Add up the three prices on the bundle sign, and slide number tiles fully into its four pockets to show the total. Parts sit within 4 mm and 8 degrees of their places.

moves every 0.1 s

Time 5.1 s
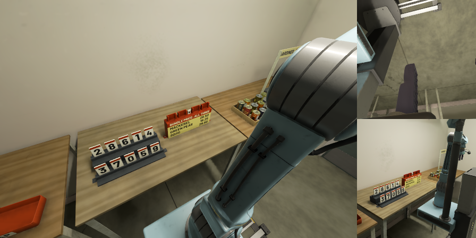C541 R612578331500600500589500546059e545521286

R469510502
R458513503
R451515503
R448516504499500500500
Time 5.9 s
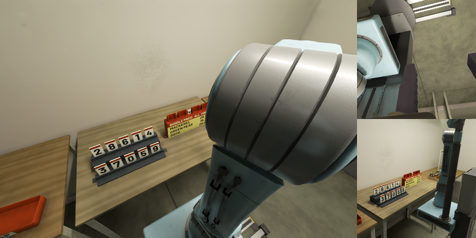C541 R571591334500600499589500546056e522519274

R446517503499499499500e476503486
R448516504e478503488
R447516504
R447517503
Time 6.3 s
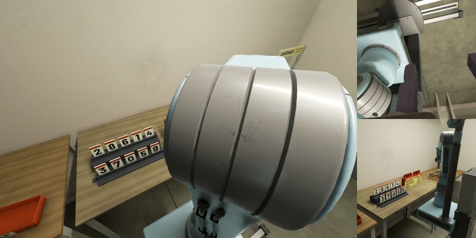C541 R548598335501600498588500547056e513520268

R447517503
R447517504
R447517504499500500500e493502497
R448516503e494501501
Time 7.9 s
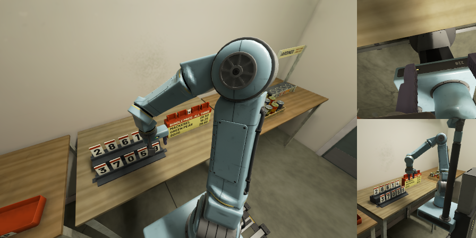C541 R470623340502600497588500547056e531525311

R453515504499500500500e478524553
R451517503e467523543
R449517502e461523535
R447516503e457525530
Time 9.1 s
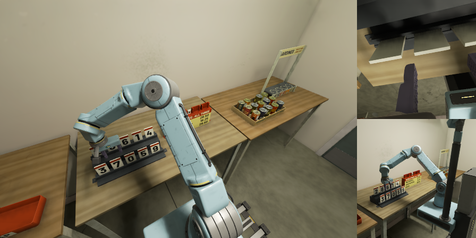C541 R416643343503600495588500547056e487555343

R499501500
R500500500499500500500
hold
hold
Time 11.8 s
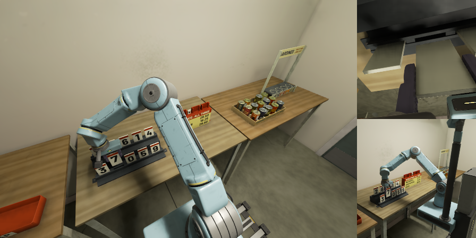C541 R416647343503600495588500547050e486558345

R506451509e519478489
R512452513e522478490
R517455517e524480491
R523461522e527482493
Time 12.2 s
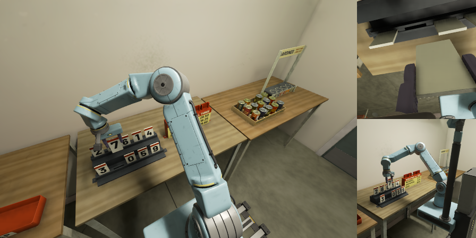C541 R422626349503600495588500547050e495548340

R527466526500500500500e528484494
R533474529501500500500e530486496
R536481531502500501500
R537487532
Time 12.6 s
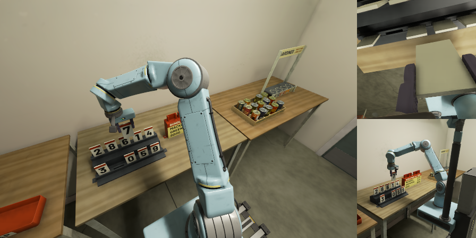C541 R436616362501600496588501547050e508542338

R539491533
R540495534501500500500
R540498533e527499503
R540498533501500500500e527501504
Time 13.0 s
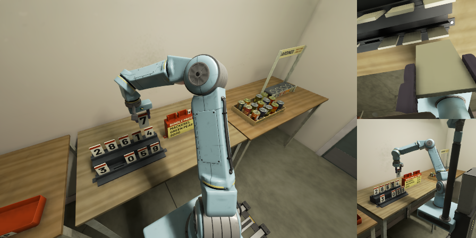C541 R453613376501600497588500548050e520540338

R540498534501500501500e525501504
R539498532e522501503
R539498532501500500500e521503504
R541498534501500500500
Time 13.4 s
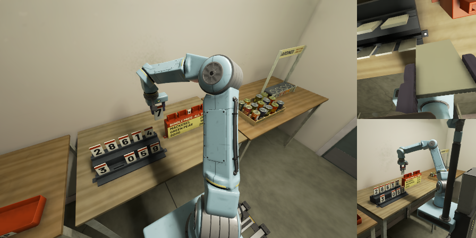C541 R471613390500600499588501548050e530541340

R539498532
R535498529501500500500
R530499525501500500500
R520501517
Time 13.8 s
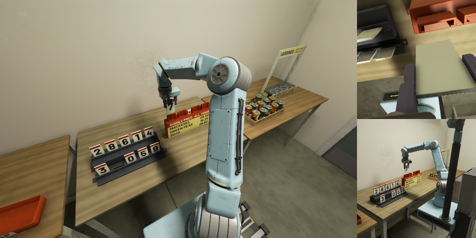C541 R485612402499600500588501548050e537543342

R511504510
R504503504
R502501501
hold
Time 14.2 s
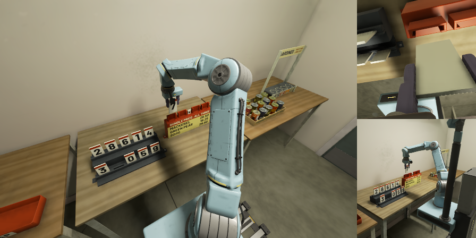C541 R487613404500600500588501548050e538544343

hold
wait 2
R496504503
R493509506e499509510
R493512506
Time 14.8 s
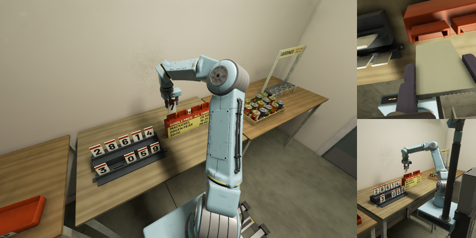C541 R485616406500600499588501548050e537546344

R497511504
R498510501
R500510500
R500512500
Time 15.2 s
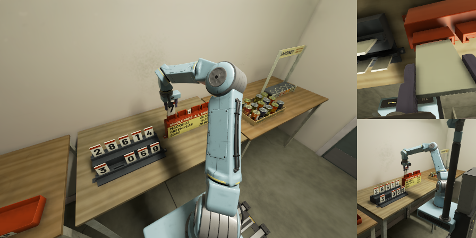C541 R485620406500600500588500548050e537548347

R500515500
R499517500
R500516500
R500513500
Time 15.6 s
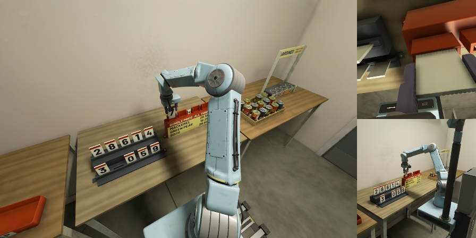C541 R485627406500600500588500548050e537550349

R500510500
R500505500
R500503500
hold
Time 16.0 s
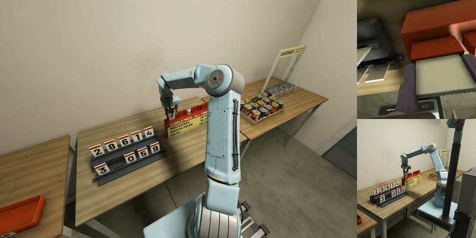C541 R484629406500600500588500548050e537551350

hold
hold
R500500500500500501510
R500500500500500501506
R500500500500500500500
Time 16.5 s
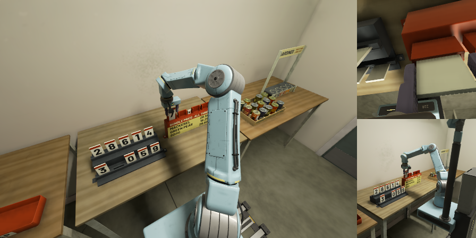C541 R484629406499600500588501548058e538551350

hold
R499496500
R499490499
R497480498
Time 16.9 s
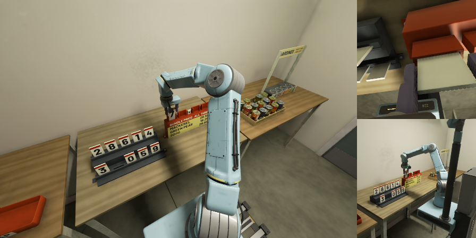C541 R484627406499600500588501548056e537550349

R496469498e498490491
R491467495e495490490
R484471490e489490490
R473482483499500499500e484493493
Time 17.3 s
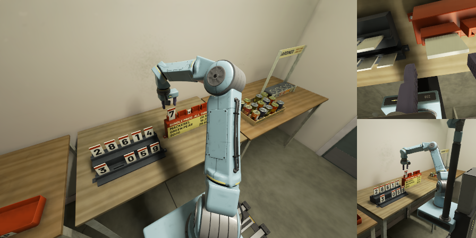C541 R480614404499600500588501548056e535546345

R464494479498501499500e479497499
R460506477497501499500e477501503
R459512476498501498500e476504504
R461519477498501498500
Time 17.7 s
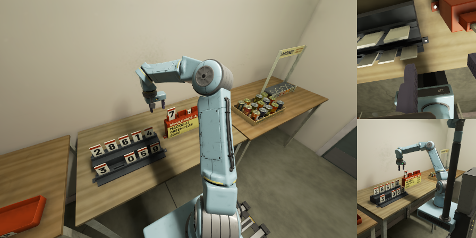C541 R464615394502600497589500547056e525546345

R466526480
R474533484499500500500
R482537489
R490533495
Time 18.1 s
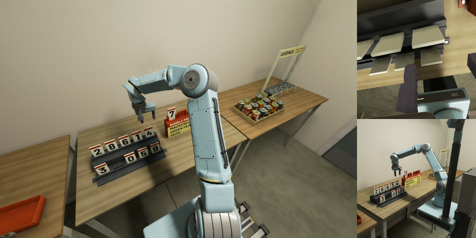C541 R452629387503600495589500546056e517551349

R496523498e498511510
R499514499
hold
hold
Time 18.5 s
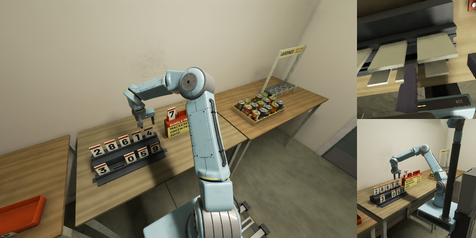C541 R451636386502600495589500546056e516554352

hold
R500505499499500500500
R500510497499499500500
R501517497499499500500
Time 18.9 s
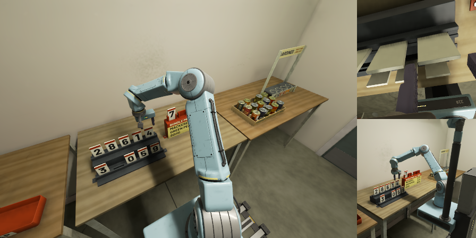C541 R451638386502600494588501547056e516555353

R501522498499499500497
R501522499
R501520499
R501513499
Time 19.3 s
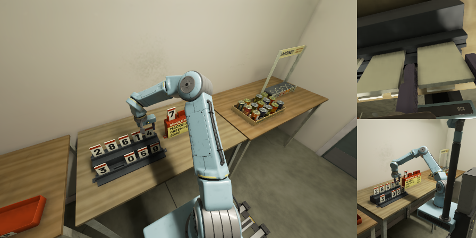C541 R451647385502600493588501547053e515559356

R500507500501500500460
R500502501501500500460
R501501501500500500490
R501501501500500500490
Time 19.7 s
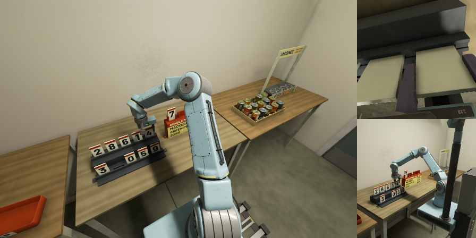C541 R451648385503600494588501547050e515559356

R501501500500500500490
hold
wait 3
R500494501
R500486501
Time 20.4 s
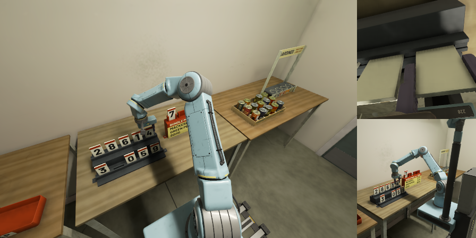C541 R452648385503600494588501547050e515559356

R500472502e506490493
R502461503
R508455505
R514454506
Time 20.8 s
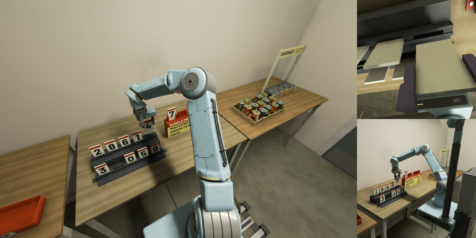C541 R453633387502600494588501547050e518552351

R523458508500500501500
R532464510
R540473512501500501500e528486486
R546482512502500501500e531488486
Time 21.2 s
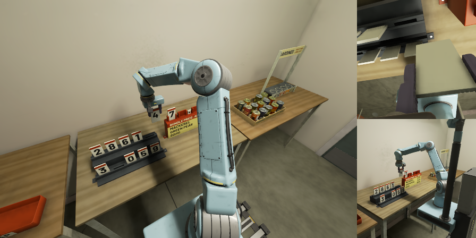C541 R466617391501600495588502547050e527545344

R549490512502500501500e531490487
R548494512502500500500e528492488
R549496512502500500500e527494488
R548496512e526496489
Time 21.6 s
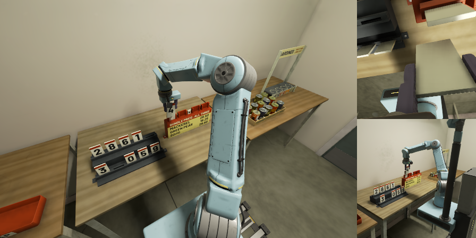C541 R487613396500600498588501547050e540541338

R546496515501500501500
R540498519502500501500
R525500525
R509501528
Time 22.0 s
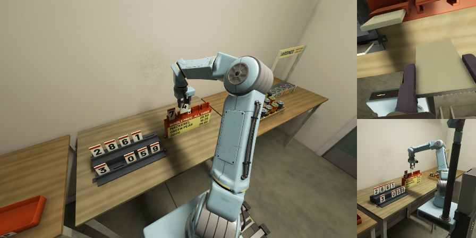C541 R503612404498600500588501547050e547542338

R498502525
R496501517
R496500509
hold
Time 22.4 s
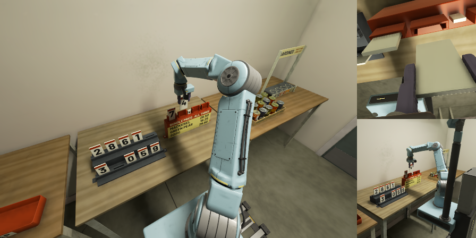C541 R502613412499600500588501547050e545546344

R500500500
hold
R500501500
R498505504
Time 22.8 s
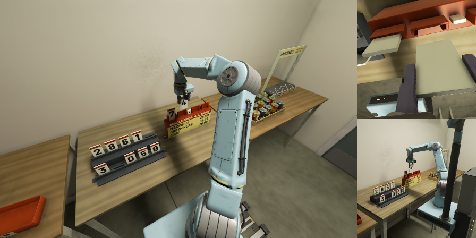C541 R502613412499600500588501547050e545546344

R496509507
R496511507
R498511503
R499510501
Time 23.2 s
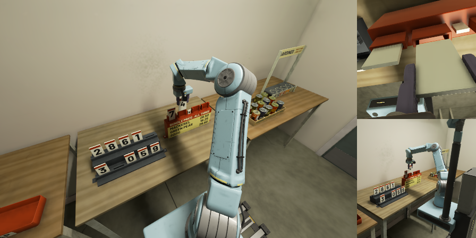C541 R501617415499600500588501547050e544549347

R499510501
R500512500e505506505
R500515500
R500517500
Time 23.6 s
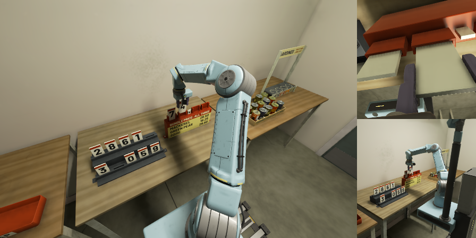C541 R501623415499600500588501547050e546551349

R499516500
R500513500
R500509500
R500506500
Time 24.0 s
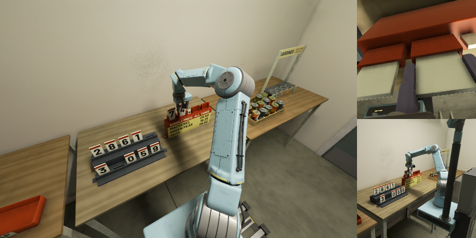C541 R501629415499600500588501547050e546553350

R500503500
hold
hold
hold
R500500500500500501510
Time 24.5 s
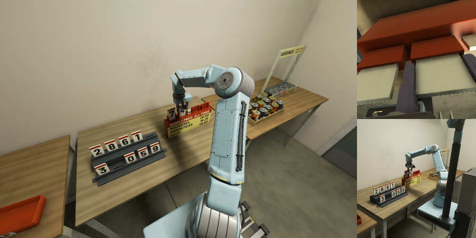C541 R501629415499600500588501547050e546553351

R500500500500500501507
hold
hold
R500496500
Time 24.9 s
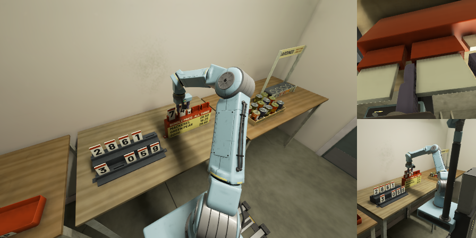C541 R501629415498600500588502547057e546554350

R499489499
R496477498
R494465496
R487463492
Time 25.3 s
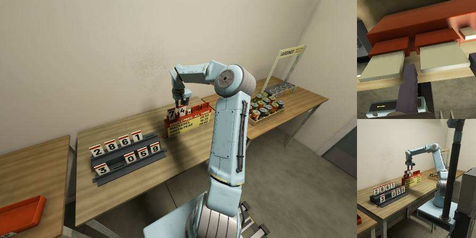C541 R499620414498600500588501547057e544550347

R476472486e487489492
R465486481499500499500e484493495
R456499476e479496498
R453507475499500499500e478498500
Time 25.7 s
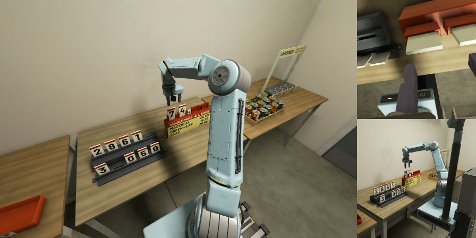C541 R485612406499600500588501547057e537546344

R453509475e477499502
R453510474e476501503
R453510474499500500500
R453510474
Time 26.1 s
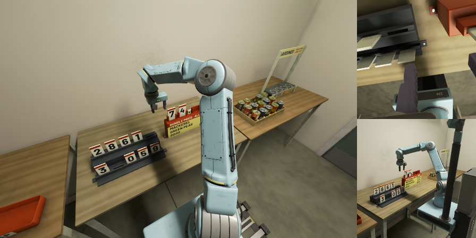C541 R465617395500600499588501547057e527546345

R452510474
R453510475499500499500
R453510475e469509505
R453510475e469511505
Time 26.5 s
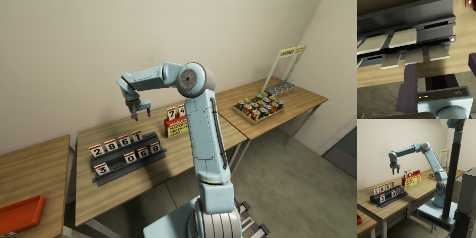C541 R444621384501600497588500547057e513549347

R453510474e467511502
R452510474e464512500
R452510474499500500500
R453510474
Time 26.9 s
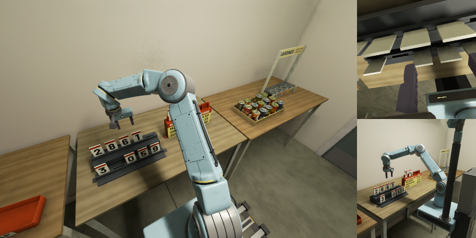C541 R424625372501600497588501547057e498554347

R453510474499499500500
R453510474
R453510475500500499500e459521492
R456509476e461522491
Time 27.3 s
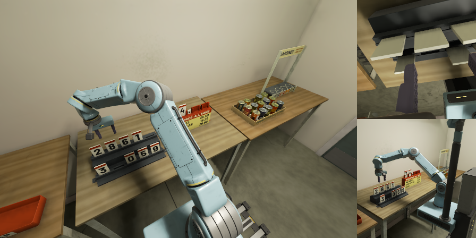C541 R403630361502600496588500548057e480562344

R459509478499500500500
R468509482
R481511490
R493509497
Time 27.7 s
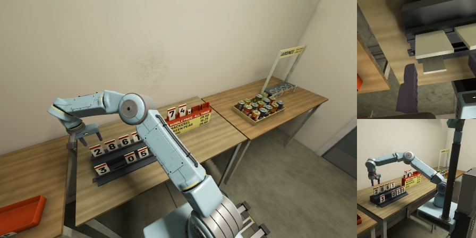C541 R390634353503600495588500548057e467569340

R498504499
hold
hold
hold
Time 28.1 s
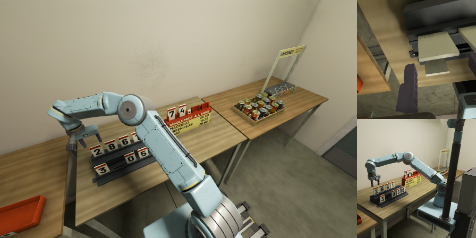C541 R389635353502600495588500548057e467570340

R501506500
R501512499
R501519499
R501523499500500500496
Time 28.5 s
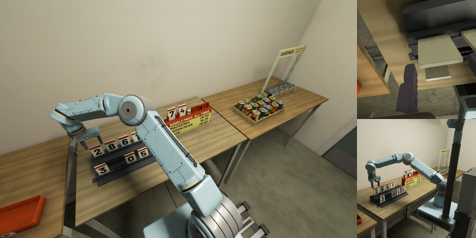C541 R389640353502600495588500548057e467571341

R501523499
R502520499
R501513499
R501507500500500500460
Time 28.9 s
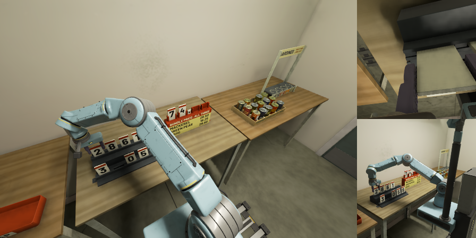C541 R390648352502600495588500548053e466574343

R500502500500500500460
R501501501500500500490
R501501500500500500490
R500501500500500500490
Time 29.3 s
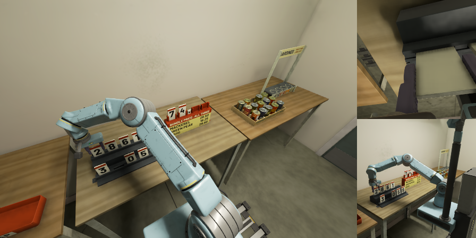C541 R390649352502600495588500548050e466574343

R500501500
hold
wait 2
R500494500
R500484501e502496499
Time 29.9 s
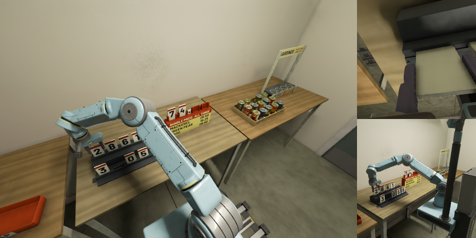C541 R390647352502600495588500548050e467574343

R500469502e504490496
R501458504e504484492
R505451505e506480491
R510449507e510478492
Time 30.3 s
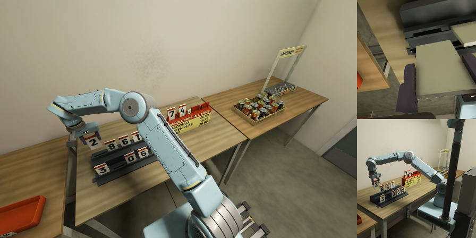C541 R392628354502600495588500548050e469567340

R517450511
R523456514
R531463517
R538468519
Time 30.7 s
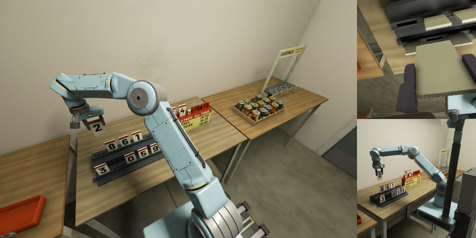C541 R403610361502600495588501548050e478557338

R543477521
R546484522501500500500e540480505
R547491522e542483505
R548496522501500500500e540484503
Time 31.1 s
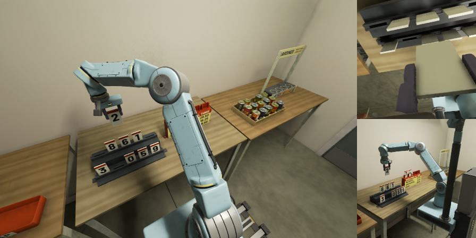C541 R423604370501600496588501548050e495548340

R548499522e539486501
R549500522501500500500e537488499
R549499522e535490498
R548499522
